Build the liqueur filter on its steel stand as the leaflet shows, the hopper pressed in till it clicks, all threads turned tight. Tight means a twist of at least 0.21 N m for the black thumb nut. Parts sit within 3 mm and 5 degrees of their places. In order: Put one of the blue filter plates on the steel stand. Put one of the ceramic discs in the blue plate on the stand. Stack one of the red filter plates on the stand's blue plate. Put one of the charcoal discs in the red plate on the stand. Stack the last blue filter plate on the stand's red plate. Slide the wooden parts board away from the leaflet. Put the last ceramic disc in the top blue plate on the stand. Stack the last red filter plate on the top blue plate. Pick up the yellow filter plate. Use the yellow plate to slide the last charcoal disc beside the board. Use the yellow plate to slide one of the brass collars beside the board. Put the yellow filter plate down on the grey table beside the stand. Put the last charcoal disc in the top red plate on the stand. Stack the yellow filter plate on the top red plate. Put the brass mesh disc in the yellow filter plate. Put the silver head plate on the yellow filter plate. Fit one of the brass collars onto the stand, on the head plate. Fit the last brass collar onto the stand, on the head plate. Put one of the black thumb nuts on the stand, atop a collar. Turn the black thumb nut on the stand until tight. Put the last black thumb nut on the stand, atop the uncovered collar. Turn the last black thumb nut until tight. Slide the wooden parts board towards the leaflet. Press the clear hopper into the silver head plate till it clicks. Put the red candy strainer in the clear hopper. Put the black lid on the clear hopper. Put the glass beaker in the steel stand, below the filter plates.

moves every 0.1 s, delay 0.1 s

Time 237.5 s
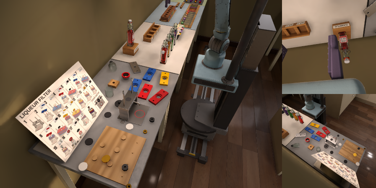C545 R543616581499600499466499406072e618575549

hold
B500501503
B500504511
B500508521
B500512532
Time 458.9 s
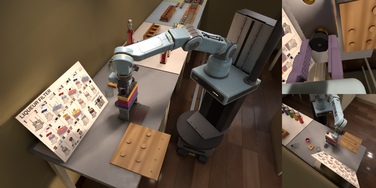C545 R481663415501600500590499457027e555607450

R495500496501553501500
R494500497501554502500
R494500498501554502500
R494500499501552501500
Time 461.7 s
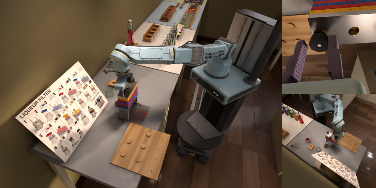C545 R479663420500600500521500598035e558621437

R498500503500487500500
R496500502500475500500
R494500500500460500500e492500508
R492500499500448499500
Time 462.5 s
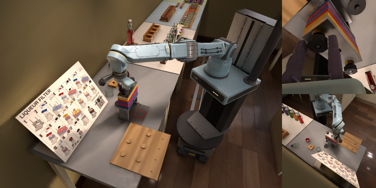C545 R475663419500600500422500563035e553620443

R497500493501445499500
R499501493501447499500
R501501492500447499500
R502500493500448499500
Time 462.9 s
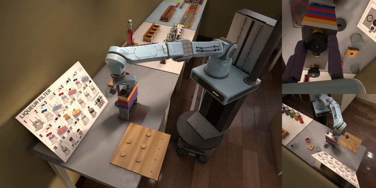C545 R474663416500600500401500486035e549622448

R503499493500448499500
R505500494500446499500
R506501495500447500500
R508500496500447500500
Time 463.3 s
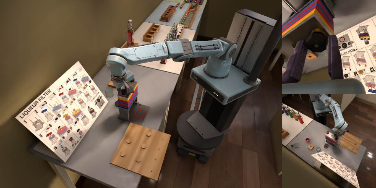C545 R476663414500600500441500419035e548622449

R507500498500448499500e509488494
R507500500501446499500e509488495
R507499500501448500500
R508500502500446500500
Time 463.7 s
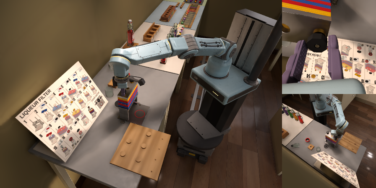C545 R479663413500600500517500401035e552616446

R507500504500447499500
R506500505500448499500
R504500506500447500500
R503499507500448500500
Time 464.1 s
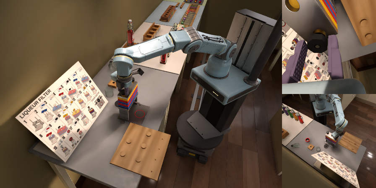C545 R481663415500600500582500443035e555609448

R502499507500447500500
R500500508500447499500
R499500507500447499500e499495509
R498500507500451500500
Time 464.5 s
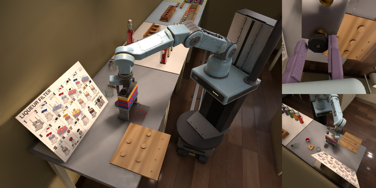C545 R482663418500600500598500519035e555603453

R498500503500469500500
R498500501500489500486
R498501499
R499500499500501500500
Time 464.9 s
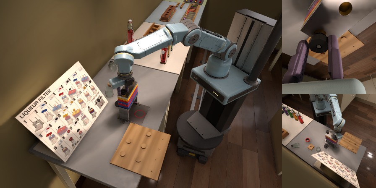C545 R481663419500600500584500555028e554603455

hold
R499500499500503500500
R500500498500513500492
R500500497500525500500
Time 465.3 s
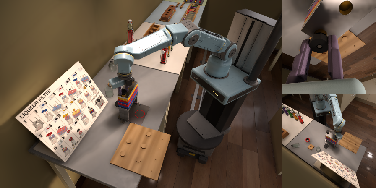C545 R481663419500600500586500551027e554603455

R500500495500539500500
R500500494500549501500
R499499494500554501500
R498499494500555501500
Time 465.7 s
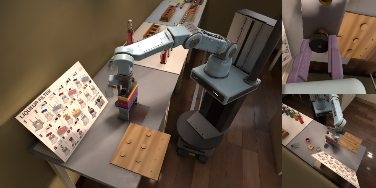C545 R482663417501600500600499493027e555605452

R496499494500555501500
R495499495500554501500
R494499496501553502500
R494499497501554502500
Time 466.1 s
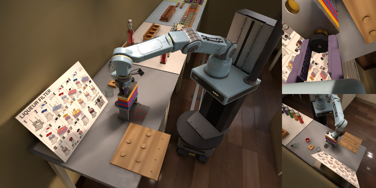C545 R480663414501600499563499423027e554609448

R493499498501554502500
R493499499501554502500
R493499501501554502500
R493499502501553501500
